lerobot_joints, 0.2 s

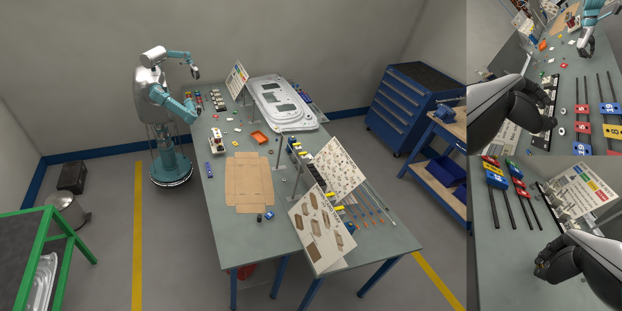R joints 58 30 -94 119 20 -66 62, 357 -15 37, 0 0 -100, 79 61 0, 4, tips 15 36 124, 24 54 126, 6 55 125. L joints 93 86 -88 115 107 -57 -27, 410 335 243, 0 -1 -100, -62 78 -1, 28, tips 15 -25 125, 24 -68 126, 6 -68 125. Torso joints 381. Base. Camera 167 -2107 1466, 18 70 -69, 97 -25 0
{"right_j1.pos": 57.9, "right_j2.pos": 30.4, "right_j3.pos": -93.9, "right_j4.pos": 119.1, "right_j5.pos": 19.9, "right_j6.pos": -66.0, "right_j7.pos": 61.5, "right_grip.pos": 4, "right_thumb_x.pos": 14.9, "right_thumb_y.pos": 36.1, "right_thumb_z.pos": 124.0, "right_index_x.pos": 24.3, "right_index_y.pos": 54.1, "right_index_z.pos": 125.7, "right_middle_x.pos": 6.4, "right_middle_y.pos": 55.4, "right_middle_z.pos": 124.9, "left_j1.pos": 93.3, "left_j2.pos": 85.6, "left_j3.pos": -87.9, "left_j4.pos": 114.7, "left_j5.pos": 107.0, "left_j6.pos": -56.7, "left_j7.pos": -27.1, "left_grip.pos": 29, "left_thumb_x.pos": 15.3, "left_thumb_y.pos": -25.3, "left_thumb_z.pos": 124.6, "left_index_x.pos": 23.9, "left_index_y.pos": -67.9, "left_index_z.pos": 125.5, "left_middle_x.pos": 6.4, "left_middle_y.pos": -68.1, "left_middle_z.pos": 125.0, "t1.pos": 381.1, "forward.pos": 0.0, "left.pos": 0.0, "turn_left.pos": 0.0}

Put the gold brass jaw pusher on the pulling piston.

{"right_j1.pos": 60.9, "right_j2.pos": 35.8, "right_j3.pos": -92.0, "right_j4.pos": 124.1, "right_j5.pos": 24.7, "right_j6.pos": -66.2, "right_j7.pos": 59.2, "right_grip.pos": 0, "right_thumb_x.pos": 15.5, "right_thumb_y.pos": 39.2, "right_thumb_z.pos": 123.2, "right_index_x.pos": 23.6, "right_index_y.pos": 51.3, "right_index_z.pos": 124.8, "right_middle_x.pos": 6.2, "right_middle_y.pos": 54.3, "right_middle_z.pos": 124.5, "left_j1.pos": 93.3, "left_j2.pos": 85.6, "left_j3.pos": -87.9, "left_j4.pos": 114.7, "left_j5.pos": 106.9, "left_j6.pos": -56.7, "left_j7.pos": -27.0, "left_grip.pos": 28, "left_thumb_x.pos": 15.4, "left_thumb_y.pos": -25.4, "left_thumb_z.pos": 124.6, "left_index_x.pos": 24.1, "left_index_y.pos": -67.5, "left_index_z.pos": 125.7, "left_middle_x.pos": 6.4, "left_middle_y.pos": -68.1, "left_middle_z.pos": 124.8, "t1.pos": 381.1, "forward.pos": 0.0, "left.pos": 0.0, "turn_left.pos": 0.0}
